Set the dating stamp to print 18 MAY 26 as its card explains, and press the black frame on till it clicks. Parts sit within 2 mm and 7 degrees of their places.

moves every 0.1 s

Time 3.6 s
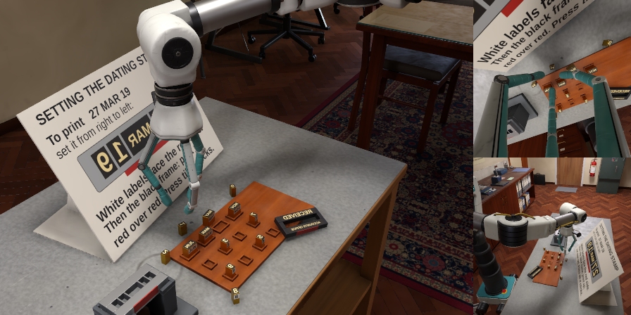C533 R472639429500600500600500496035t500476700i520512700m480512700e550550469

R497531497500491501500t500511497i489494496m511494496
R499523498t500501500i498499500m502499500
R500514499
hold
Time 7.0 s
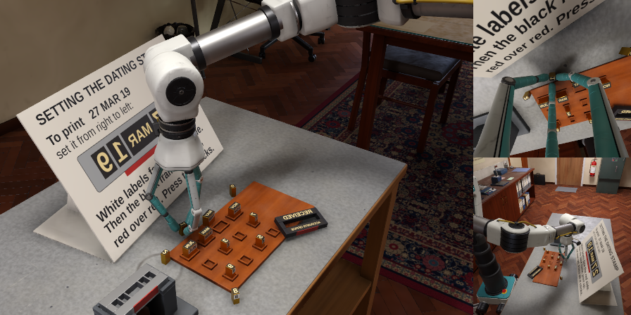C533 R472655430499600500600501504014t500486700i513508700m491505700e549558468

Rm504497500
Rm504497500
Rt500503499i498498499m501499499
Rt500507497i493495497m505497497
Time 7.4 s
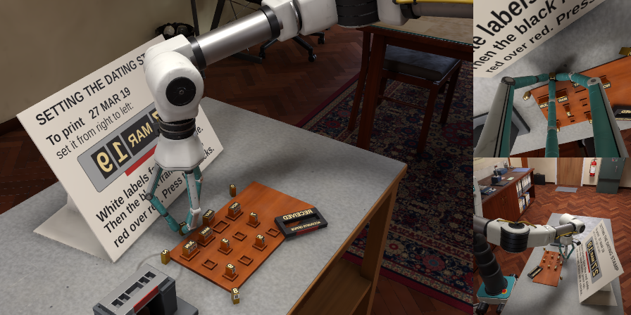C533 R472655430499600500600501504010t500486700i513508700m496502700e549558468

Rt500509497i490494496m507496496
hold
Rt500506498i491493497
Rt500505499i493493498m505498499
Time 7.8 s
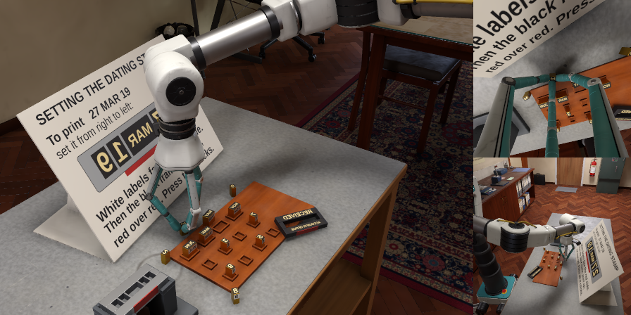C533 R472655430499600500600501504007t500489699i511508699m497502698e549558468

Rt500504499i495494498m503499499
hold
hold
R500489498
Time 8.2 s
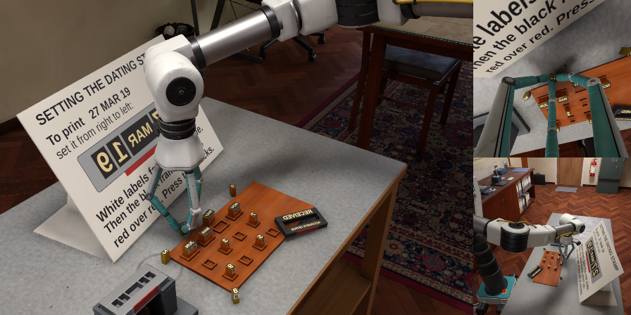C533 R472655430499600500600501504007t500488699i511508700m497502698e549558468

R500478497500502499500e498487500
R499465491501507499500
R498457483501515499500
R496451468502524499500
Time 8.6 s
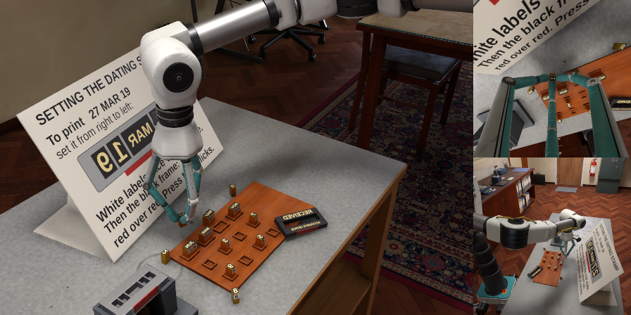C533 R471647428500600500600500498007t500488699i511508700m497502698e548553468

R493450456502533499500i494493497m505499498
R491452443502539499500
R489458435502542499500t500505498m505498498
R488465430502544499500t500506498i492493497m505498498
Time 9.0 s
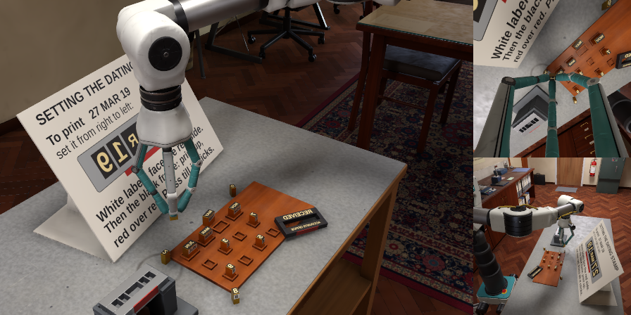C533 R469633413501600502592500462007t500488699i512508699m497502698e542545460

R488471429502545498500t500507498i492492496m506497498
R489479431502545498500
R490486436502543498500
R492495447502539498500
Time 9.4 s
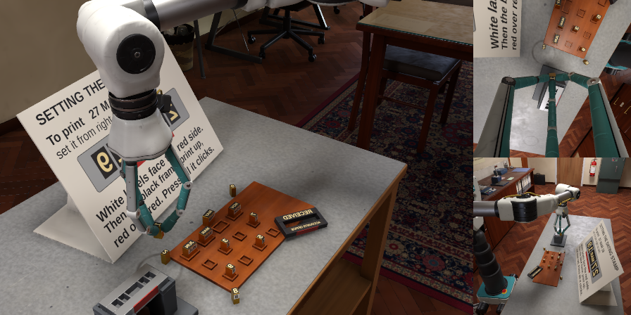C533 R465625393504600503565500424007t500488699i512507699m497502698e532542445

R494502458501533498500
R496509473501523499500
R498512484500514500500
R499510493
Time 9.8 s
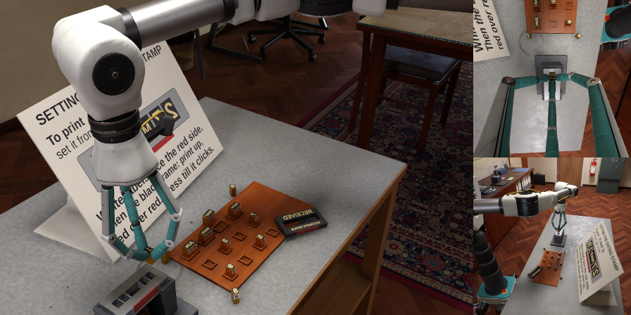C533 R463627382506600503540500408007t500488699i512507699m497502698e528544436

hold
hold
hold
hold
R501502498501502500500
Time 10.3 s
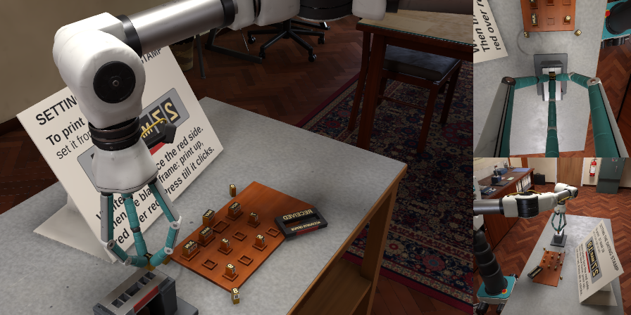C533 R463629382506600502538500407007t500488699i512507699m497502698e528545435

R500505498502504501500
R500507498
R500507498
R500507498501501500500
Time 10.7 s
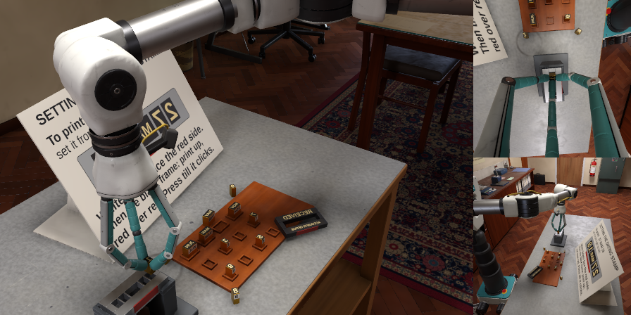C533 R463631382505600504535502406007t500488699i512507699m497502698e528545435

R501506499
R501506499
R501505499
R501505499
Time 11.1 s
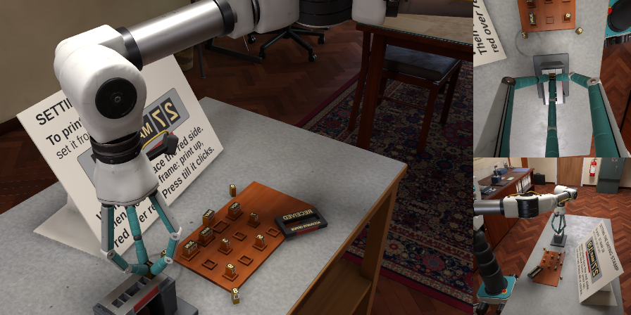C533 R463633382505600504534502406007t500488699i512507699m497502698e528546434

R500505499
R500505498
R501504498
hold
